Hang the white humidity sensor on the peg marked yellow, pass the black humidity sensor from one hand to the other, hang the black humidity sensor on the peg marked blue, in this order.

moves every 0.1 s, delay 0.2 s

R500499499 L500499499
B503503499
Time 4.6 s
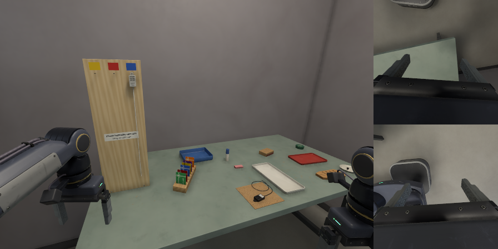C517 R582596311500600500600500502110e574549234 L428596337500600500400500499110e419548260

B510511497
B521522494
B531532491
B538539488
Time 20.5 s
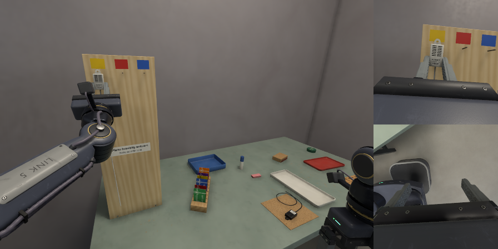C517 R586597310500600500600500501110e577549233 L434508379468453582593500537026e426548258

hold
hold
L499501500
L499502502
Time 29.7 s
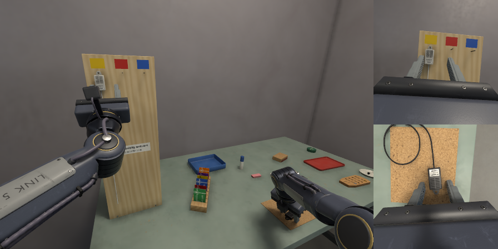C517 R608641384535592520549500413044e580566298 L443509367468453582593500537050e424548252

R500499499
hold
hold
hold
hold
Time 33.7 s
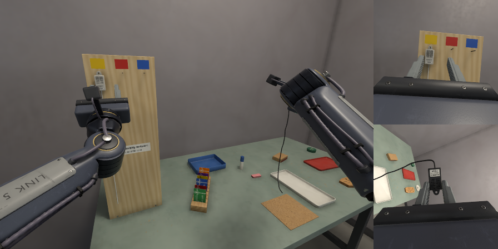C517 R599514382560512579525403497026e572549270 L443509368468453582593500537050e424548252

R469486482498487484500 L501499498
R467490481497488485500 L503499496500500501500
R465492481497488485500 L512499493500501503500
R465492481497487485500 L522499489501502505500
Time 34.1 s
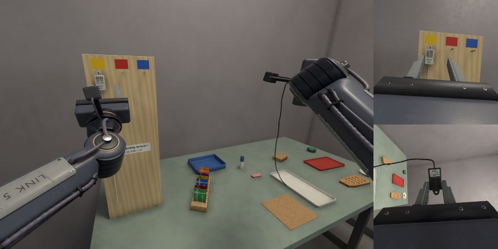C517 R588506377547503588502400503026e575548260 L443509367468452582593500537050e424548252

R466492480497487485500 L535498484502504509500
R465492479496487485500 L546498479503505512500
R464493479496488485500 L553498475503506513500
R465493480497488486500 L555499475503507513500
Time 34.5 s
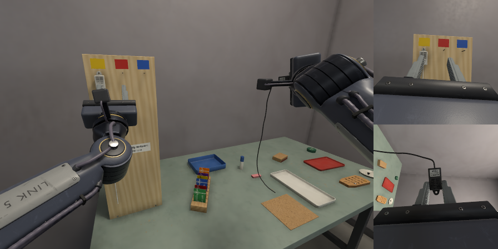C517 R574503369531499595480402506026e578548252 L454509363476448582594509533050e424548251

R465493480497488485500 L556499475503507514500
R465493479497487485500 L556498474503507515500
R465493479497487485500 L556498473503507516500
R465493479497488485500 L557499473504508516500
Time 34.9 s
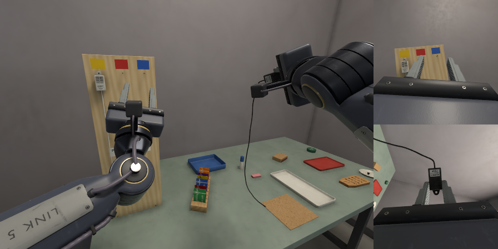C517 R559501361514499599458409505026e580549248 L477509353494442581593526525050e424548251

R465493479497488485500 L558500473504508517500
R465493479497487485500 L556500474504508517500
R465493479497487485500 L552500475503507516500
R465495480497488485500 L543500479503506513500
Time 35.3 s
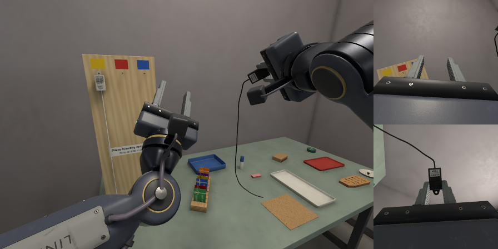C517 R545498353496503600439421500026e581549248 L501508342517439578587546517050e426547253

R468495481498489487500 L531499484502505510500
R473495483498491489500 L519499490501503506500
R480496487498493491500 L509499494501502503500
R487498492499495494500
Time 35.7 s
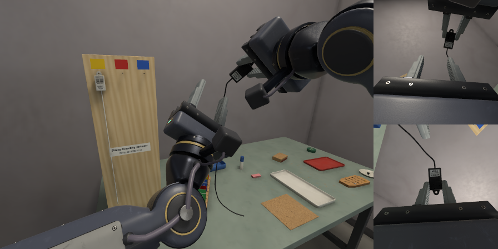C517 R531496345481509598425434491026e579548250 L517508334533441574579560513050e429547255

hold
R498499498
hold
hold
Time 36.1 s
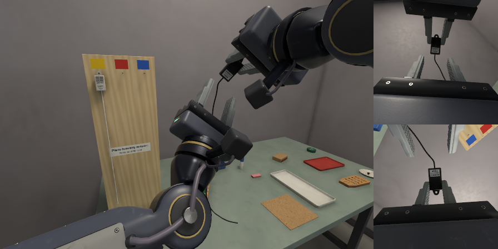C517 R527495342476512596421440487026e578548251 L518508334535441573578561512050e429547255

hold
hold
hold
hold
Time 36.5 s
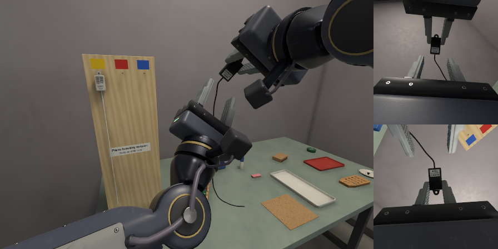C517 R527495342476512596421439487026e578548252 L518508334535441573578561512050e429547255

hold
hold
hold
hold
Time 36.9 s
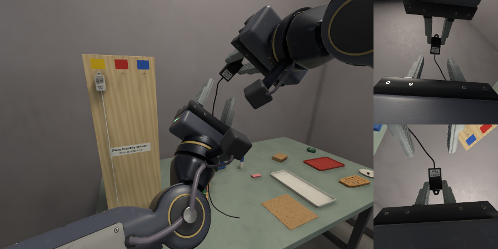C517 R527495342476512596421439487026e578548252 L518508334535441573578561512050e429547255

hold
hold
hold
hold
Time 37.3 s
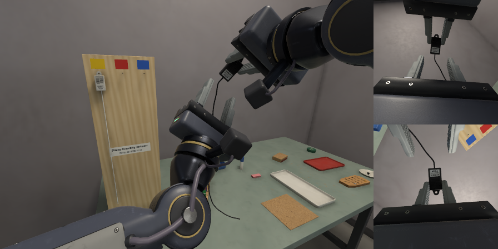C517 R527495342476512596421439487026e578548252 L518508334535441573578561512050e429547255

hold
hold
hold
hold
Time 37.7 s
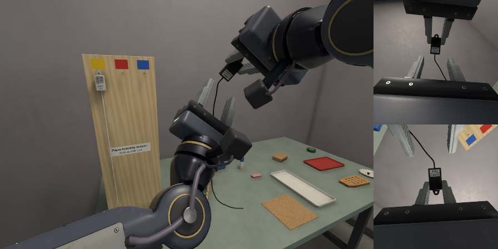C517 R527495342476512596421439487026e578548252 L518508334535441573578561512050e429547255

hold
hold
hold
L501497501500500500494
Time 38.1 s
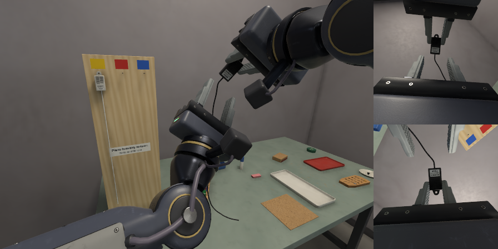C517 R527495342476512596421439487026e578548252 L518508334535441573578561512050e429547255

L502495504
L504491509
L506488512500500501500
L507487514
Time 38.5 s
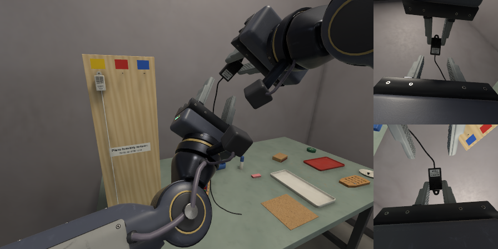C517 R527495342476511596421439487026e578548252 L519507335535441573578561512050e430546256

L507487514500501501500
L506488512
L504490509
L503494505
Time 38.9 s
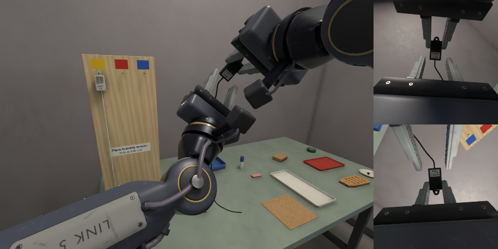C517 R527495342476512596421439488026e578548252 L522503341536442573578562512044e433546259

L502496503
hold
hold
hold
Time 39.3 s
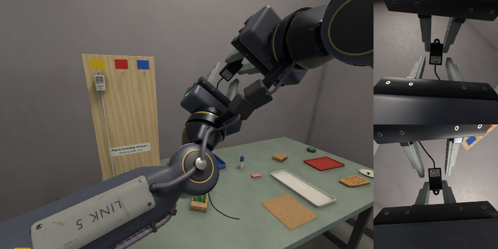C517 R527495342476512596421439487026e578548252 L523500344536442573578562512044e436546261

L499499498500500500460
L499499498500500500460
L500499498500500500460
L500500499
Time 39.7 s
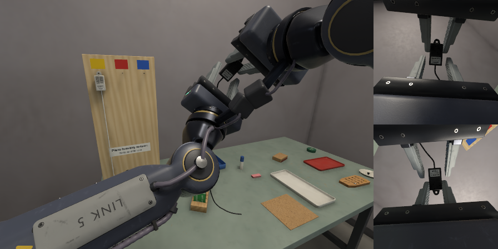C517 R527495342476512596421439487026e578548252 L523500344536442573577562511044e436546261

hold
L499500499500500500466
hold
hold
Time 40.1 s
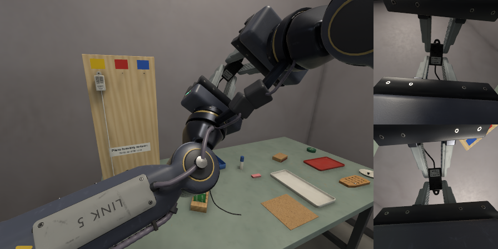C517 R527495342476512596421439488026e578548252 L523500344536442573578562511026e436546261

hold
hold
hold
hold
R500499499500500500526
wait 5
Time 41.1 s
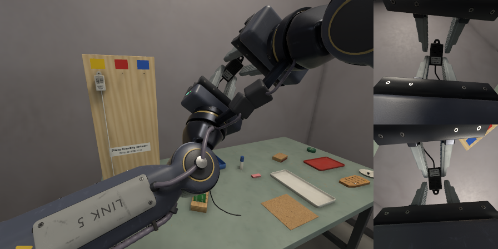C517 R527495342476512596421439488050e578548252 L523500344536442573577562511026e436546261

R500499497
R501498494
R504495488 L499499499500500499500
R508493482 L498499500
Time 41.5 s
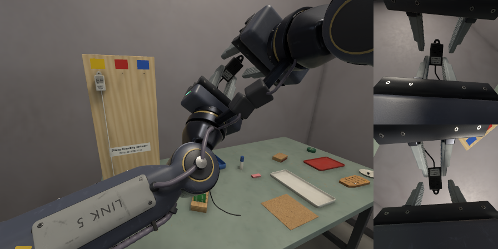C517 R527495342476512596421439488052e578548251 L523500344536442573577562511026e436546261

R516492479500502502500 L494500503500499497500
R523493479501504505500 L487501508500497495500
R530497483502506507500 L478503516499495491500
R538501488502508510500 L469504523498494487500
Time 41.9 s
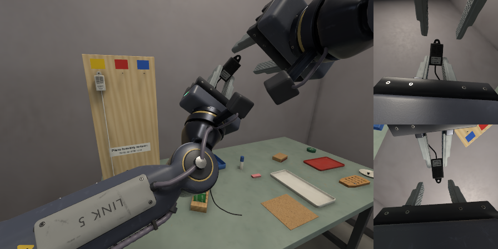C517 R533492334478510597423437489052e581549247 L521500346532441574580559513026e436546262

R544504492502510512500 L462505528498493483500
R547506494503511513500 L458505530498492482500
R546507495503511513500 L457506530498492482500
R547507495502511514500 L456507531498492482500
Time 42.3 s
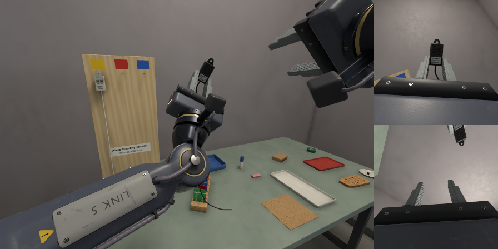C517 R550494331490504599433426496052e588553237 L506502357512438578589541519026e437546265

R546506495502511513500 L453508533498491482500
R539505495502510511500 L453509534498492482500
R531505496502508509500 L453508534498492483500
R521503497501505506500 L455508533498493484500
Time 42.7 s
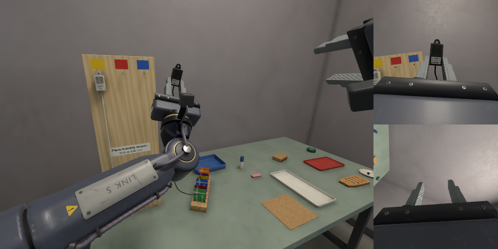C517 R569497329504500600448415503052e591557228 L488506371488440579594518529026e439547270

R510501498501503503500 L462507530498495488500
R504500498 L468505527499496491500
L477503523499497495500
L484501519
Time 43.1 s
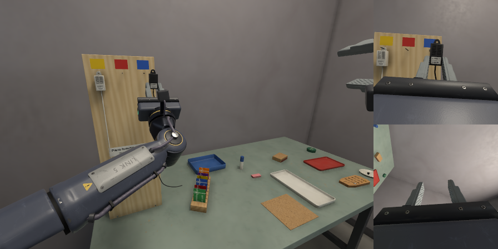C517 R575498329510499600453412504052e591558225 L472509384471446579593502536026e441549277

R499499499 L489501513500500499500
L493500508
L496499504
hold
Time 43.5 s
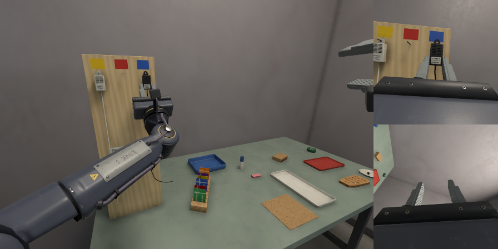C517 R575498329510499600453412504052e591558225 L467509390468447579593500537026e441551280

hold
hold
hold
hold
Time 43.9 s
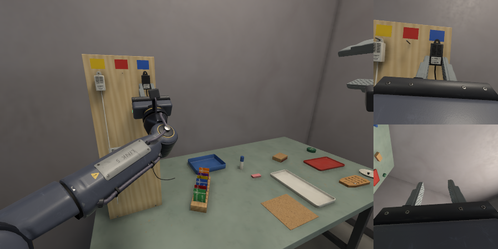C517 R575498329510499600453412504052e591558225 L466509391469447579593500537026e441551280

hold
hold
hold
hold
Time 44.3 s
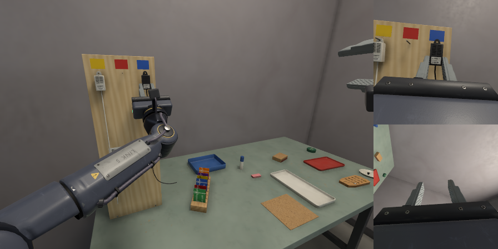C517 R575498329510499600453412504052e591558225 L467509391469447579593500537026e441551280

hold
hold
hold
hold
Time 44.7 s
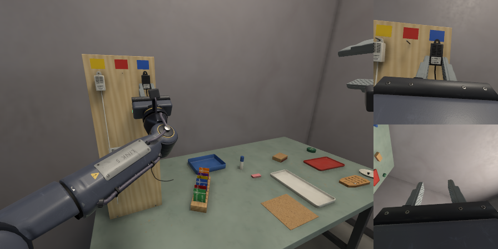C517 R575498329510499600453412504052e591558225 L467509391469447579593500537026e441551280

hold
hold
hold
hold
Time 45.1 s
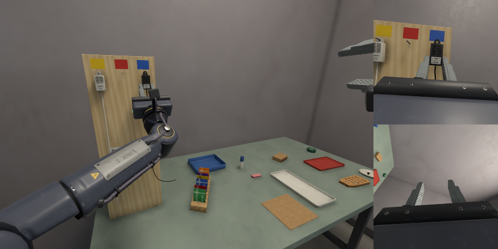C517 R575498329510499600453412504052e591558225 L467509391469447579593500537026e441551280

hold
hold
hold
hold
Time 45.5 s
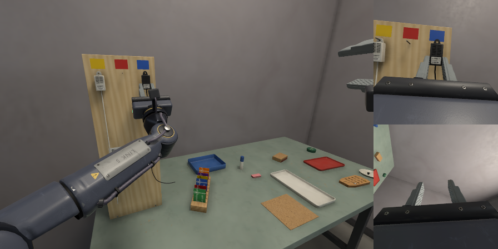C517 R575498329510499600453412504052e591558225 L467509391469447579593500537026e441551280

hold
hold
hold
hold
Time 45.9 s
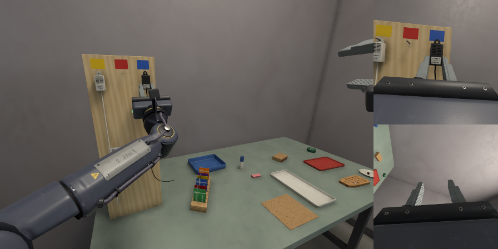C517 R575498329510499600453412504052e591558225 L467509391469447579593500537026e441551280

L498499500
L497499501e497502504
L497499504
L496499506
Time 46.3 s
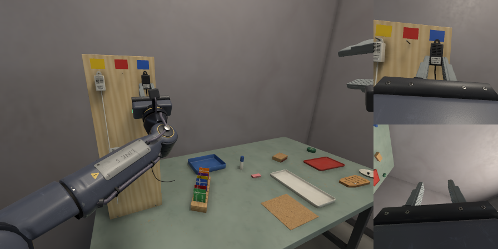C517 R575498329510499600453412504052e591558225 L466509391469447579593500537026e441551281

L496499508
L495500509
L495500508
L496499506
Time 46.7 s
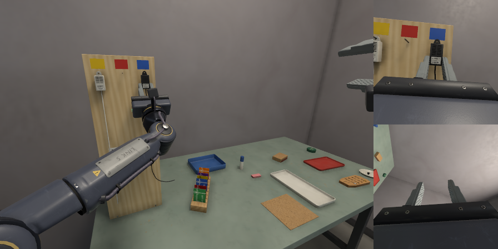C517 R575498329510499600453412504052e591558225 L465509395469447579593500537026e442552284

hold
L499499500
hold
hold
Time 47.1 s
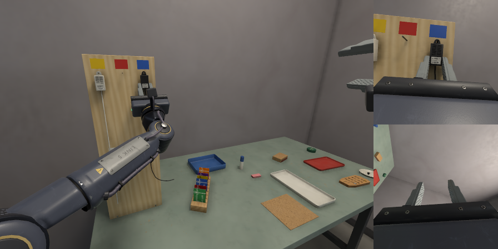C517 R575498329510499600453412504052e591558225 L464509397469447579593500537026e442553285

hold
hold
hold
hold
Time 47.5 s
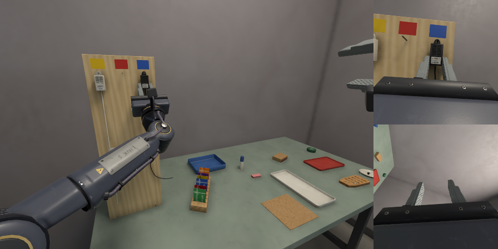C517 R575498329510499600453412504052e591558225 L464509397469447579593500537026e442553285

hold
hold
hold
hold
